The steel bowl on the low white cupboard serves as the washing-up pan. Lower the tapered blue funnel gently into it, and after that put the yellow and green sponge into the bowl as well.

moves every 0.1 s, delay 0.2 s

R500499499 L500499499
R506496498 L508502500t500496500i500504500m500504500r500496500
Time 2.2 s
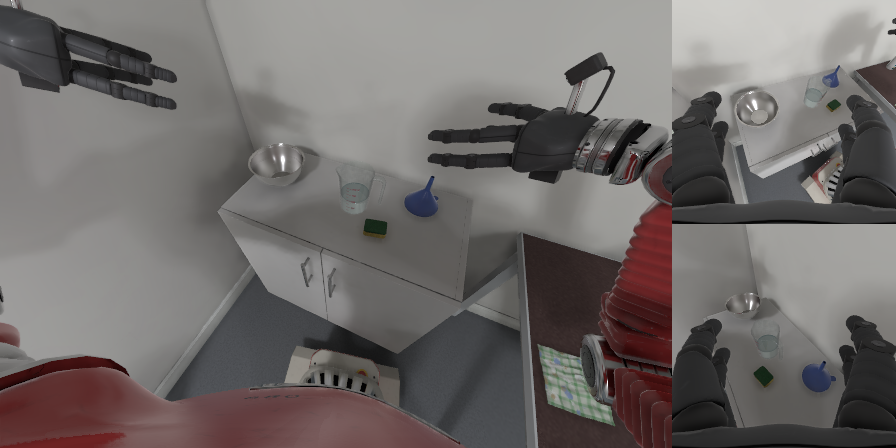C553 R555551339449535579583497555126t518426647i518574647m482574647r482426647e610600257 L425535352567549556567494426126t518574647i518426647m482426647r482574647e367573276

R515493496500501500500 L520507502t500493500i500508500m500508500r500492500
R527490494500504500500 L533511504499500501500t500490500i500510500m500510500r500490500
R536487492500506500500 L544515505499500502500t500490500i500510500m500510500r500490500
R541485490500508500500 L550518505498500503500t500491500i500510500m500510500r500490500e503493514
R543484490500510500500 L552519506497499503500t500493500i500511500m500511500r500489500e508492522
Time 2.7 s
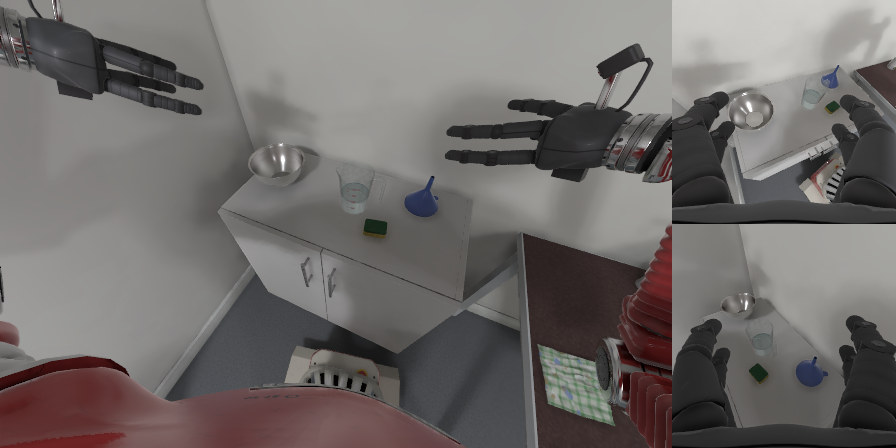C553 R565547337453535581586497551126t518426647i518574647m482574647r482426647e616597254 L438540354566551555567495426111t518563647i518437647m482437647r482563647e367572278

R541484491500510500500 L551518506497499504500t500495500i500511500m500511500r500489500e515494530
R541484491500509500500 L551518506496499505500t500495500i500511500m500511500r500489500e525499538
R535487493500507500500 L552518506495500506500t500494500i500511500m500511500r500489500e534503543
R527490494 L554518507495500507500t500493500i500511500m500511500r500489500e542505545
R515494496 L552518507495499507500t500492500i500512500m500512500r500488500
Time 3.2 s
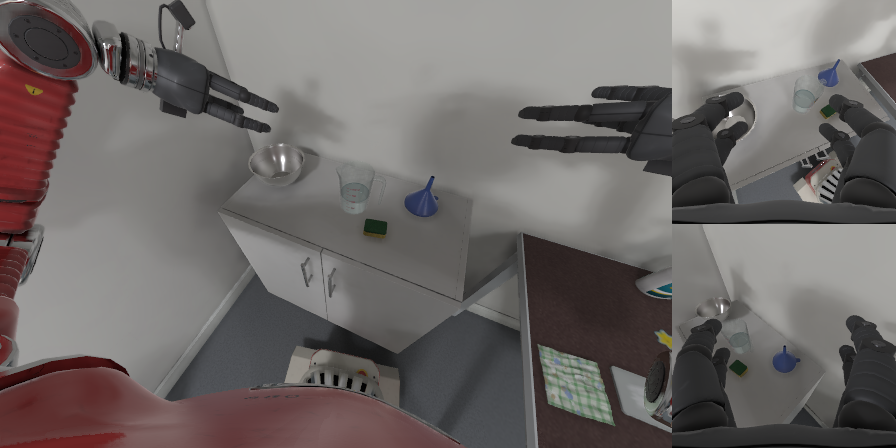C553 R587540332467535588593497537126t518426647i518574647m482574647r482426647e624592248 L466551357560561552568495427085t518553647i518453647m482453647r482547647e377570295

R506496498 L553518506495499507500t500491500i500512500m500512500r500488500
L552518506495499507500t500491500i500512500m500512500r500488500
L552519506495499507500t500491500i500505500m500505500r500495500
L551519506495499506500t500491500i500505500m500505500r500495500
L550518506495499506500t500490500
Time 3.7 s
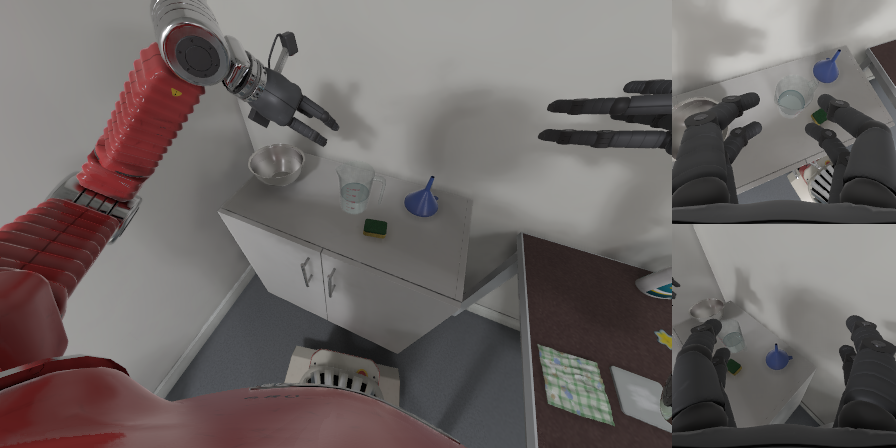C553 R591538331467535588593497536126t518426647i518574647m482574647r482426647e625591246 L494563361551573546570497428055t518540647i518469647m482469647r482531647e403571315

L551518506495499506500t500495500e553499517
L552518506495500507500t500494500e554498514
L552519506495500507500t500497499i500505499m500505499r500495499e553496511
L550518506495499506500t500492498i500512497m500512497r500488497
L550518506495499506500t500499500i500499500m500499500r500501500
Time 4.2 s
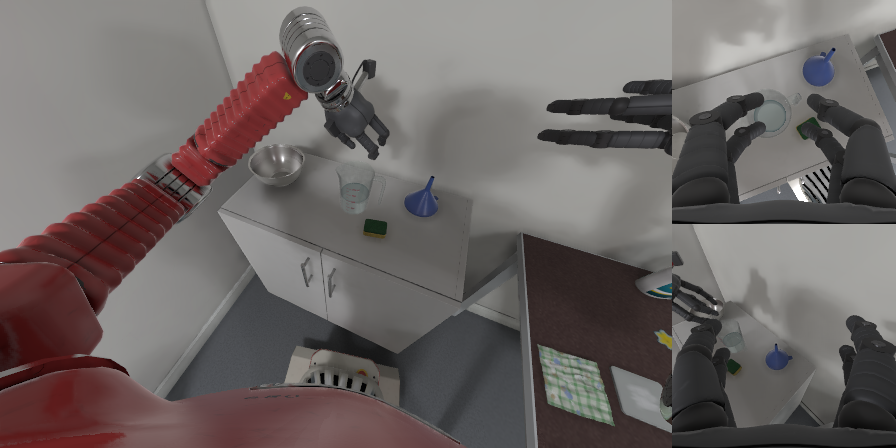C553 R591538332467535588593497536126t518426647i518574647m482574647r482426647e625591246 L522574365540583538571498429042t518530647i518472647m482472647r482528647e431569325

L551519506496499506500i500496501m500496501r500504501
L550520506497499504500
L550520506497500503500
L549522506498500502500i500499500m500499500r500501500e550494490
L547523506499500501500e547496487
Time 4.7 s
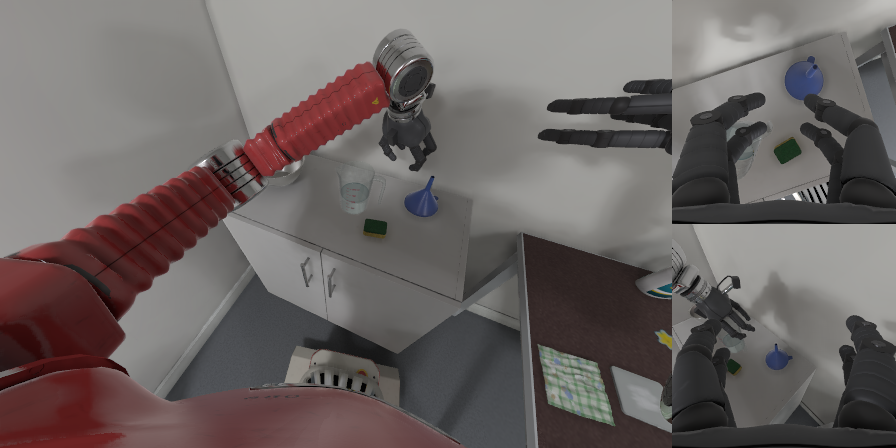C553 R591538331467535588593497536126t518426647i518574647m482574647r482426647e625591246 L549585369531590531572500430040t518528647i518472647m482472647r482528647e459563325

L536525504
L520524502500500500500
L507517501
L502507500
hold
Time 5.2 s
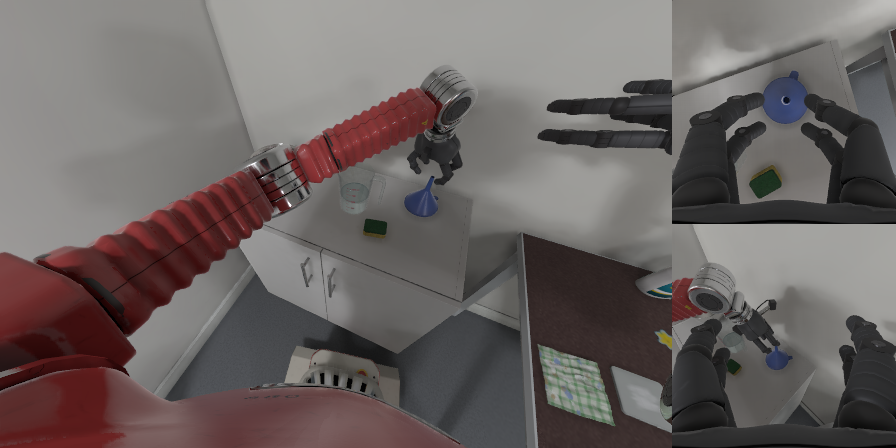C553 R591538331467535588593497536126t518426647i518574647m482574647r482426647e625591246 L564598371529591530572500430041t518528647i518471647m482471647r482528647e475563320

hold
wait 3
R500498498 L499497499
hold
L500497499
hold
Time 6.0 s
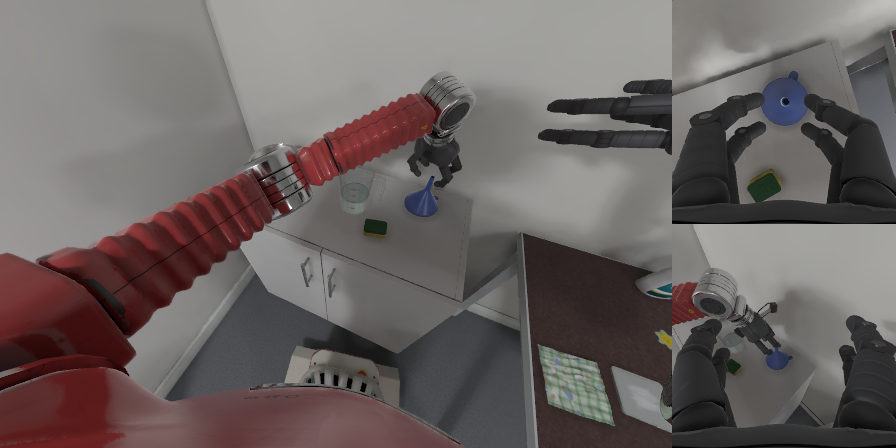C553 R591538331467535588593497536126t518426647i518574647m482574647r482426647e625591246 L564598371529591530572500430041t518528647i518471647m482471647r482528647e474563320

hold
L500506498t500498500i500503500m500503500r500497500
L500514498t500494500i500506500m500506500r500494500
L500519498t500491500i500509500m500509500r500491500
L500519499t500489500i500511500m500511500r500489500
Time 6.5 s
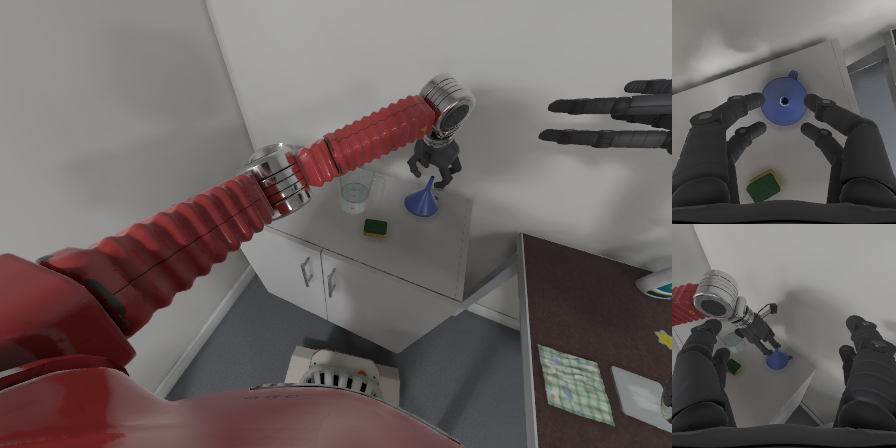C553 R591538331467535588593497536126t518426647i518574647m482574647r482426647e625591246 L565601371529591530572500430036t518526647i518474647m482474647r482526647e474564320

L500517499t500489500i500512500m500512500r500488500
L500513499t500492497i500512496m500512496r500488496
L499509499t500499500i500501500m500501500r500499500
L499506499t500501500i500499500m500501500r500499500
Lt500492498i500511497m500510497r500490497
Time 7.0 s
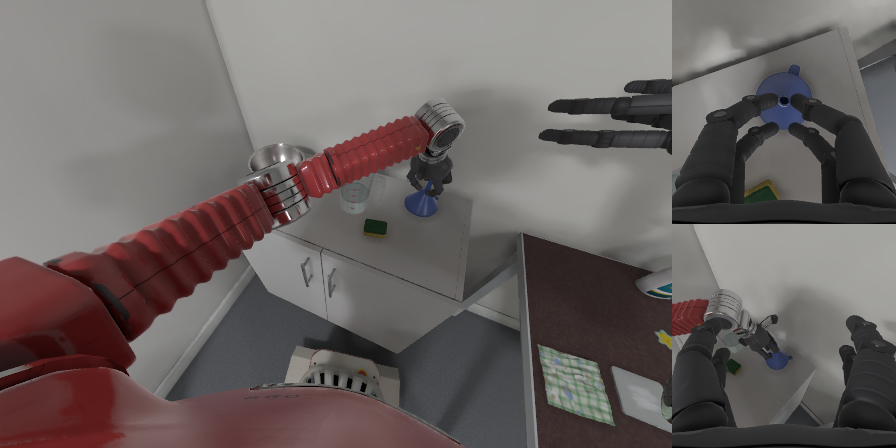C553 R591538331467535588593497536126t518426647i518574647m482574647r482426647e625591246 L565609370529591530572500430011t518514646i518487645m482489645r482511645e474568319

Lt500480491i500528486m500527486r500473486
Lt500471484i500540474m500537475r500463475
L500497499t500474485i500536477m500529480r500471480
L500491499t500477488i500533481m500525485r500475485
L500484500t500480490i500530484m500522488r500478488
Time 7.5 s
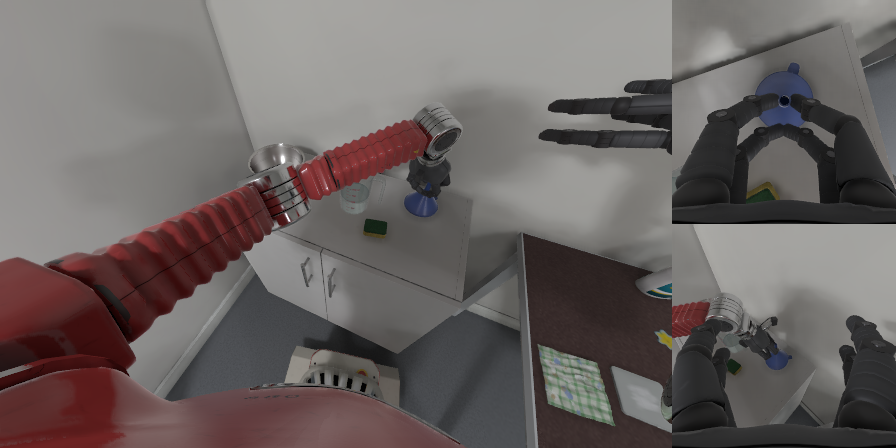C553 R591538331467535588593497536126t518426647i518574647m482574647r482426647e625591246 L565610370529591530572500431008t519512646i518488646m482495643r482505643e474569318

L498477501t500481491i500528485m500520489r500480489
L496473502t500482492i500527487m500519490r500481490e499492503
L494473504500499500500t500483493i500525488m500517491r500483491
L494478504t500484493i500524489m500516492r500484492
L495487503t500485493i500522490m500514493r500486493
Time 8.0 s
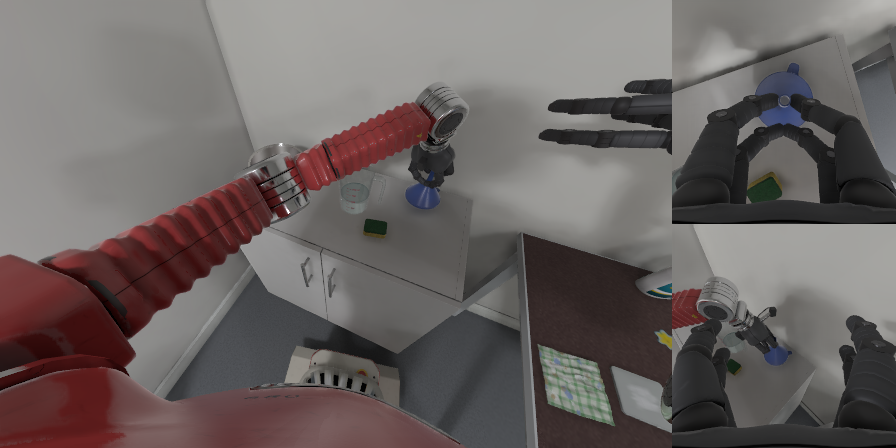C553 R591538331467535588593497536126t518426647i518574647m482574647r482426647e625591246 L563600372529591530572500431009t519512646i518488646m482495643r482505643e473564320

Lt500487494i500519491m500511494r500488494
Lt500489495i500517493m500509496r500491496
R500498499 L500498499t500490496i500515494m500508497r500492497
L499496500t500491496i500514494m500507497r500493497
L494487504500499500500m500506497r500494497
L487477508500498500500t500492497i500512495r500495498
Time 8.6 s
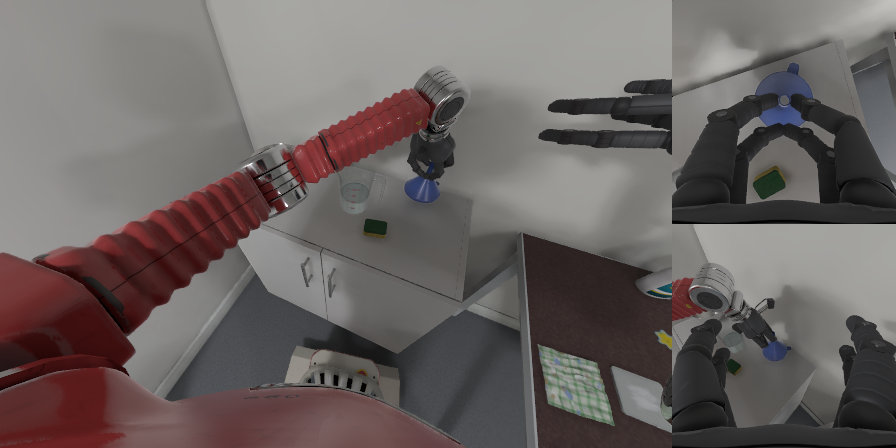C553 R591538331467535588593497536126t518426647i518574647m482574647r482426647e625591246 L562597372529591530573500431009t519513646i518487646m482494644r482506644e473563321

L478467513500496500500m500505498
L471462517500494500500
L465462518500492500500
L460465518500490500500t500492497i500511496m500504498r500496498e477489509
L456472517500489500500t500493497i500510496e475493508
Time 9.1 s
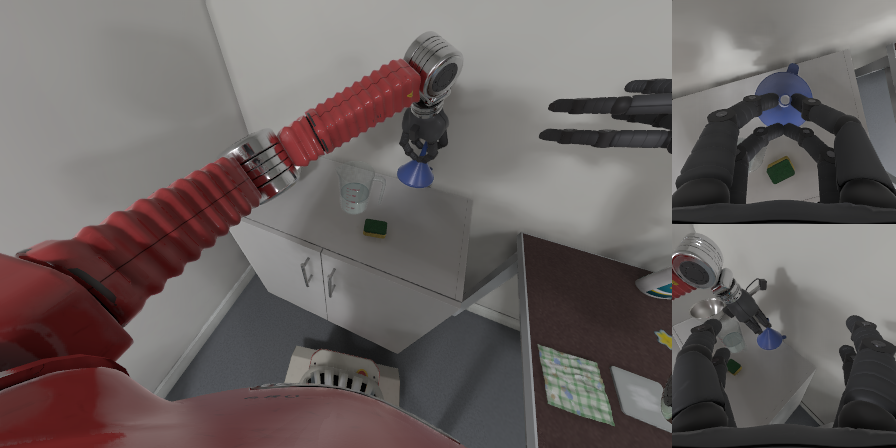C553 R592538331467535588593497536126t518426647i518574647m482574647r482426647e625591246 L551582379527591533577500437010t519513647i518487646m482494644r482506644e465555326

L452477516500489500500r500497498e471496507
L450484514500490500500e468500506
L448489512500489500500t500492497r500496498
L447495511500489501500t500491496i500512495m500506497r500494497
L447498509500489501500t500490496i500513495m500507497r500493497
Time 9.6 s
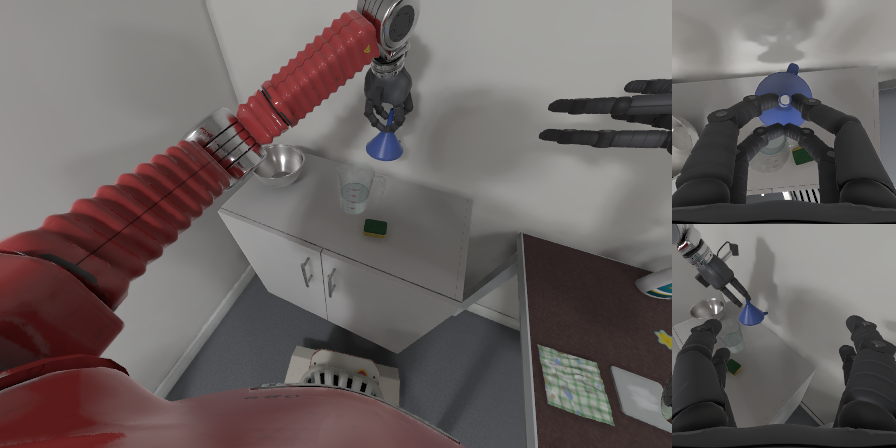C553 R592538331467535588593497536126t518426647i518574647m482574647r482426647e625591246 L526570388520591537588500453010t519513647i518487646m482494644r482507644e449554329

L445503508500489500500
L446505507500489500500t500490496i500515494m500508497r500492497e458503497
L445508507500489500500
L447509506500489500500
L447511505500489500500i500514494m500507497
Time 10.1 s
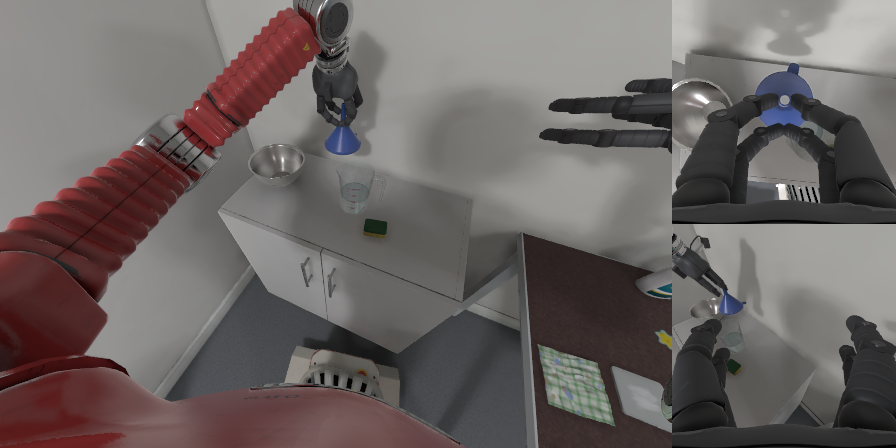C553 R592538331467535588593497536126t518426647i518574647m482574647r482426647e625591246 L497571393512591541596500472010t519513647i518487646m482494644r482506644e427556328

L446512505500490501500t500491496i500513495m500506497r500494497
L447513504500491501500i500512495m500505497
L447514504500493500500t500492497m500505498r500495498
L449516504500495500500
L453517503499497500500t500491496i500513494m500507497r500493497e473510484
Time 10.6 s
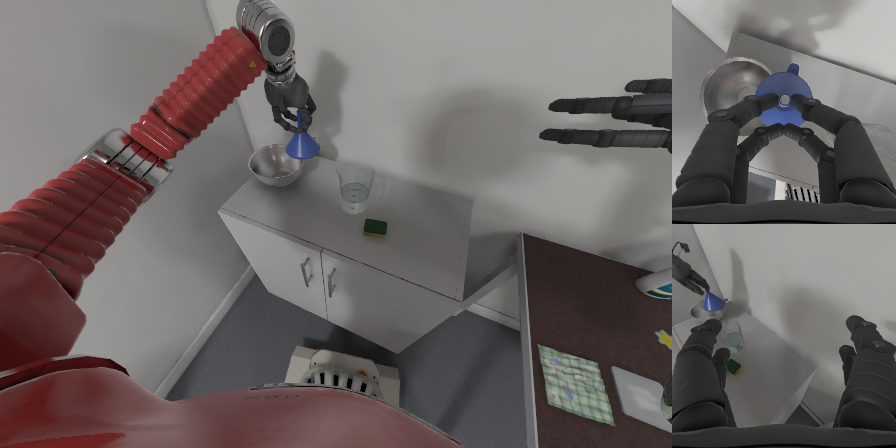C553 R591538331467535588593497536126t518426647i518574647m482574647r482426647e625591246 L468579396504590542599500490010t519513646i518487646m482494644r482506644e407560321

L466517502500498500500e480510486
L480516501
L492509500
Lt500490496i500514495
Lt500489495i500514494m500508496r500492496
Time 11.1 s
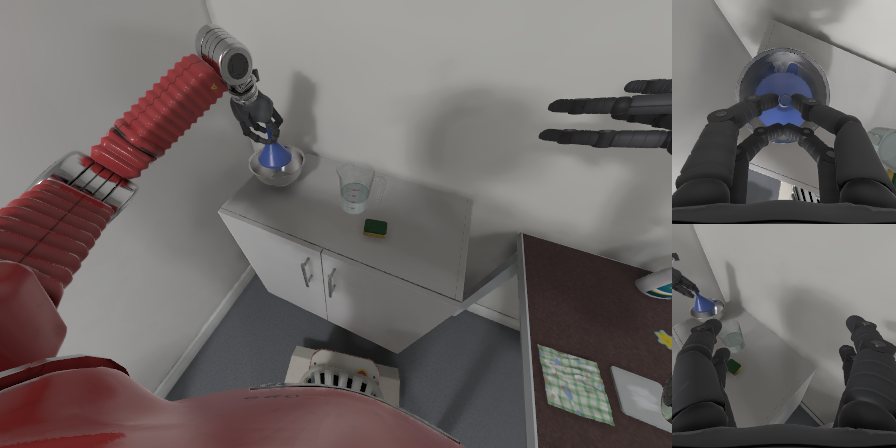C553 R592538331467535588593497536126t518426647i518574647m482574647r482426647e625591246 L449588397503591542600500494010t519513646i518487646m482494644r482506644e397564315

Li500515494
L500499499
L501505499m500509496r500491496
L501511500t500489495i500517493
L501515500m500510495r500490495
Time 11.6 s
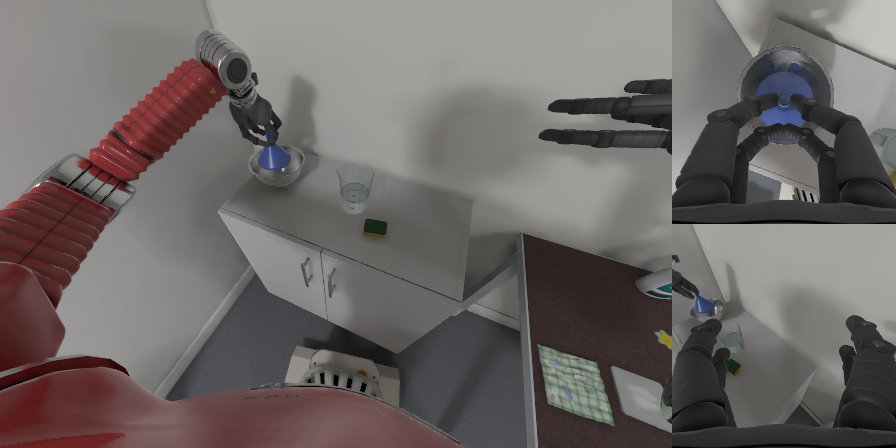C553 R591538331467535588593497536126t518426647i518574647m482574647r482426647e625591246 L449589397502591542600500494010t518513646i518487646m482494644r482506644e397565314

L500517499
L500517499
L500516499
L500513499
L500510499
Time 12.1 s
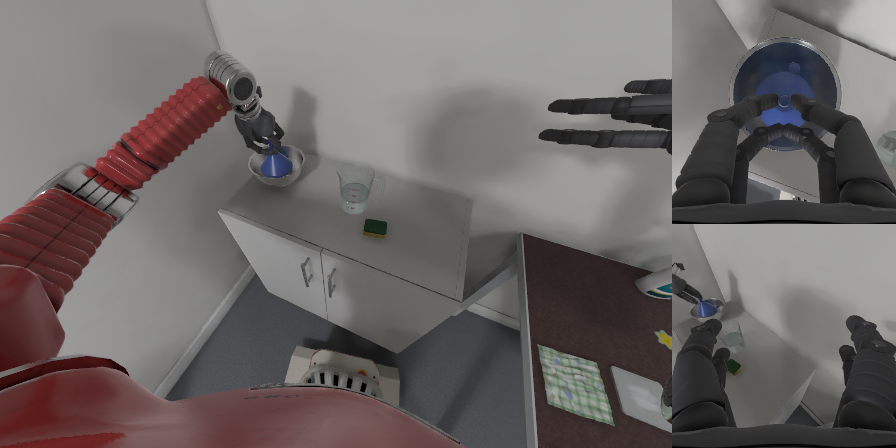C553 R592538331467535588593497536126t518426647i518574647m482574647r482426647e625591246 L450598398502591542600500494009t518513646i518487646m482494644r482506644e397568313

L500507499t500488495
L500505500
L500503500
L500502499
hold
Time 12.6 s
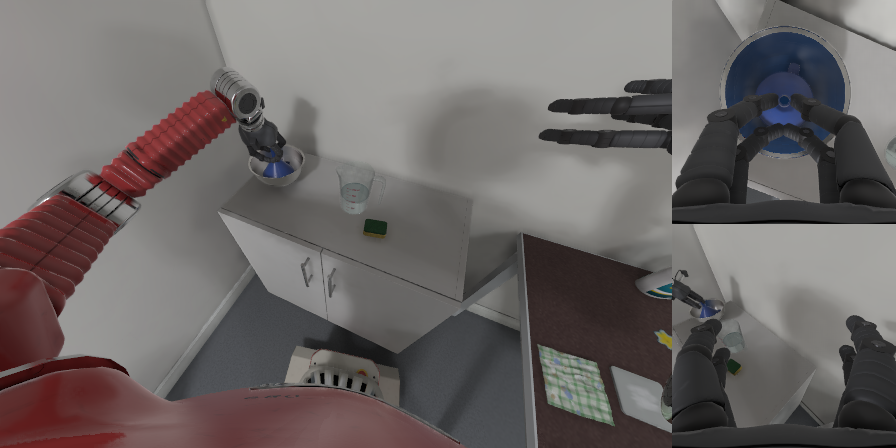C553 R592538331467535588593497536126t518426647i518574647m482574647r482426647e625591246 L450604398502591542600500494009t518513646i518487646m482494644r482506644e397570312

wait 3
Lt500491497i500513495m500507497r500493497
L500498500t500497499i500504499m500503499r500497499
Lt500501500i500499500m500499500r500501500
L500496499
L500490499t500501500m500499500r500501500
L500483499i500499500m500499500
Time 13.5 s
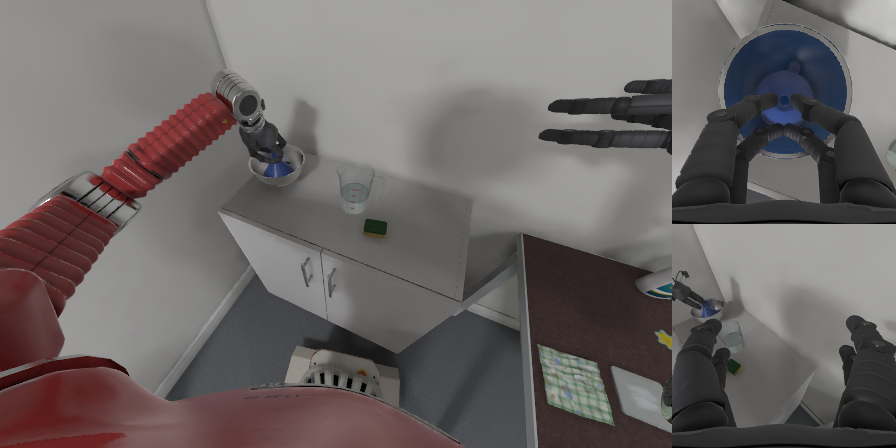C553 R592538331467535588593497536126t518426647i518574647m482574647r482426647e625591246 L450604398502591542600500494012t519514647i518486647m482493644r482507644e397570312

L502475497t500503500i500497500m500497500r500503500
L505470493t500507500i500493500m500491501r500509501
L513472483t500510500i500491500m500486502r500514502
L522479473499501500500t500511500i500489500m500483502r500517502
L530486466499502500500t500511500i500488500m500484501r500516501
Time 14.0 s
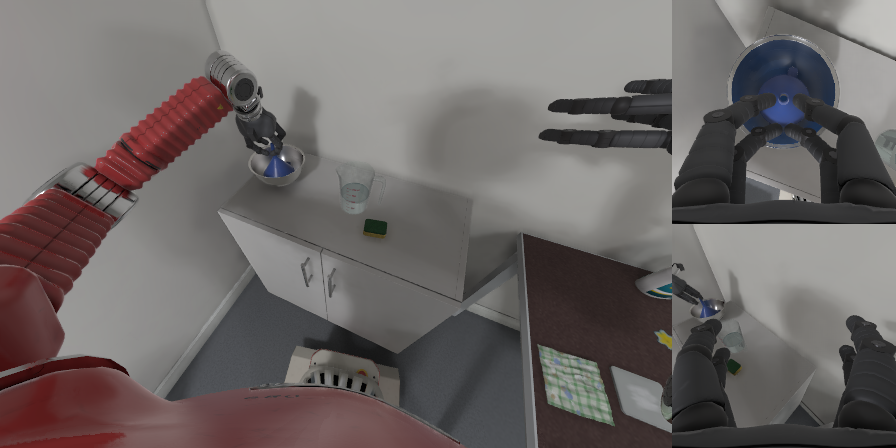C553 R592538331467535588593497536126t518426647i518574647m482574647r482426647e625591246 L451593396502590543600500494022t519519647i518481647m482488645r482512645e397566314

L535493463499502500500t500511500i500488500m500485501r500515501
L537498461498502501500t500511500i500488500m500486500r500514500
L538500463498503501500t500511500i500488500m500487500r500513500e513499508
L540502464498503500500t500512500i500488500m500488500r500513500e512490510
L539504466498503500500t500512500i500488500m500488500r500512500e513486511
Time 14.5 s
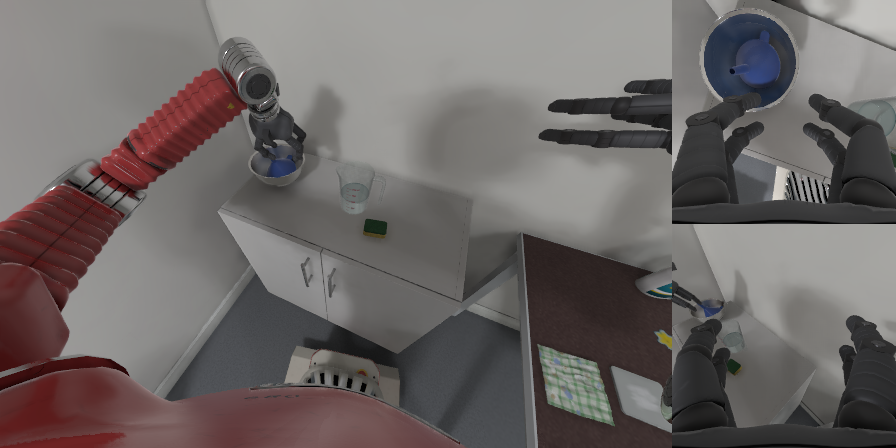C553 R592538331467535588593497536126t518426647i518574647m482574647r482426647e625591246 L469588377503591541600500491056t519537647i518464647m482465647r482535647e402567317

L540505466498503500500t500512500i500488500m500488500r500512500e519489512
L540508468497503500500m500491500r500509500e522493512
L542511469497503500500t500504500m500494500e527495512
L542513471498503500500e530500510
L542515474499503500500e531498509
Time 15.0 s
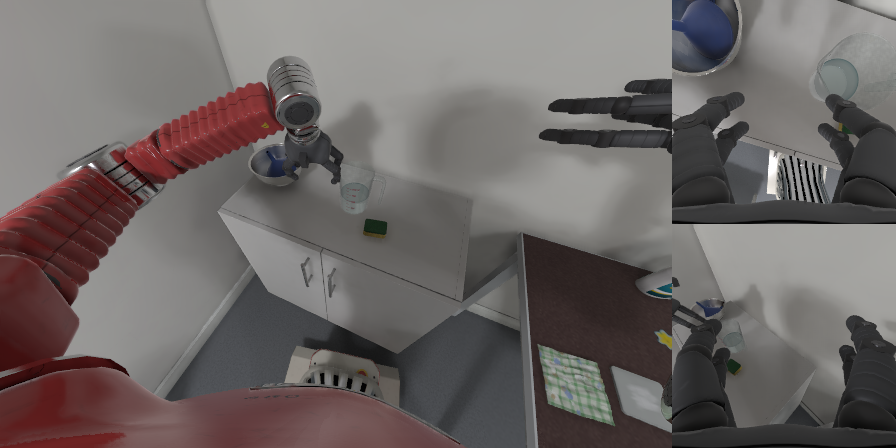C553 R591538331467535588593497536126t518426647i518574647m482574647r482426647e625591246 L491592359505593537599501485089t519553647i518448647m482449647r482552647e413561323

L543519477498503500500e534500508
L544522481498503500500
L542525485
L539528488499502499500
L535531492
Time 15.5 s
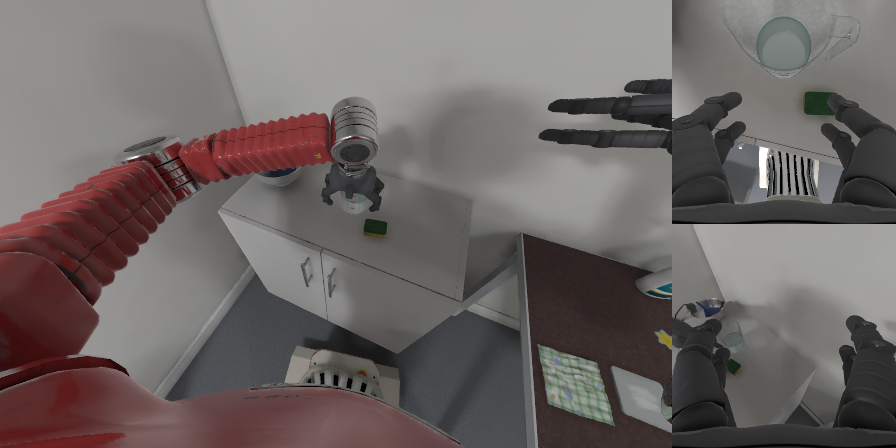C553 R591538331467535588593497536126t518426647i518574647m482574647r482426647e625591246 L514603347506594534598501480090t519553647i518447647m482447647r482553647e432564326

L523529498
L511523501
L503513501
hold
hold
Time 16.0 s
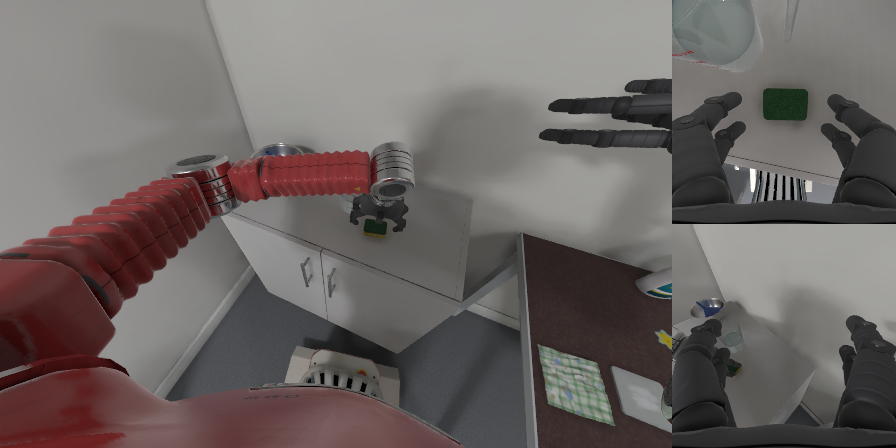C553 R591538331467535588593497536126t518426647i518574647m482574647r482426647e625591246 L527618345507594533598500479090t519553647i518447647m482447647r482553647e442570325

hold
L500506500t500497500i500501500m500501500r500499500
L500513501t500493500i500504500m500505500r500495500
L500516502t500490500i500508500m500508500r500492500
L501514502t500490500i500510500m500511500r500489500
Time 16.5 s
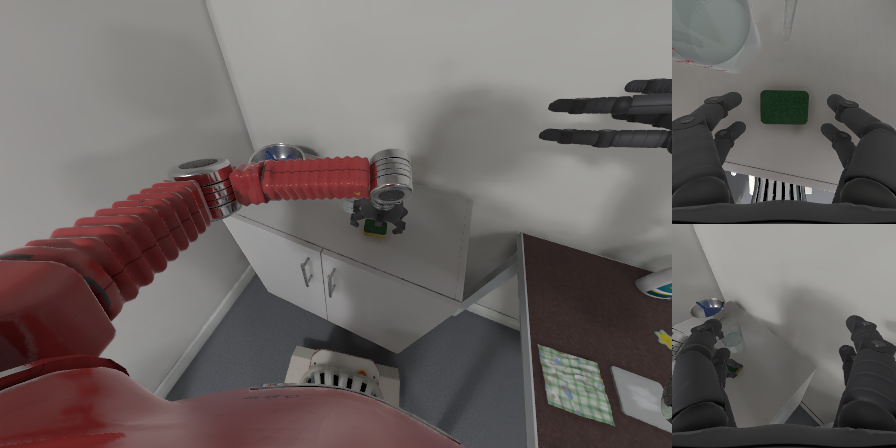C553 R592538331467535588593497536126t518426647i518574647m482574647r482426647e625591246 L528621346507594533598500479086t519551647i518448647m482448647r482552647e441571324

L501511501t500493500i500511500m500511500r500488500
L500507501t500495500i500511500m500512500r500488500
L499503500t500496500i500510500m500510500r500495500
Lt500496500i500505500m500505500r500495500
L500499499t500495500i500504500m500504500r500496500
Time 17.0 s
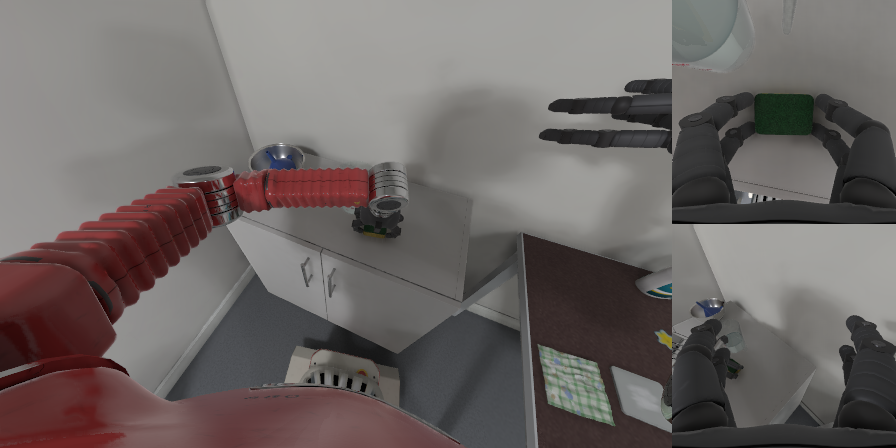C553 R591538331467535588593497536126t518426647i518574647m482574647r482426647e625591246 L528627347507594533598500479060t519539647i518463647m482463647r482537647e441573323

Lt500495500
Lt500498499i500504499m500504499
Lt500496499i500508499m500508499r500493499
Lt500496499i500508499m500508499r500492499
L500498500
L500492499t500496500i500506499m500507499r500494499
